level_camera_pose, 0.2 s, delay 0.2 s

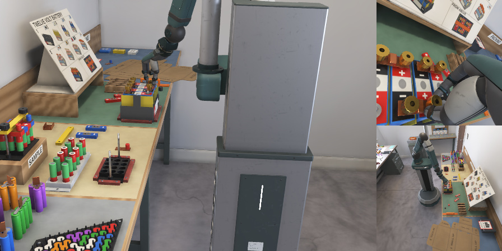R -131 479 1646, 0 100 2, -73 -1 68, 7, tips 15 31 124, 15 62 125, 7 45 74. Base. Camera 1431, 1 37 93, 100 -4 0
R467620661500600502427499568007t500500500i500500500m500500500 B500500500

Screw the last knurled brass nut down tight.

R467620661500600502427499568015t495495500i505506500
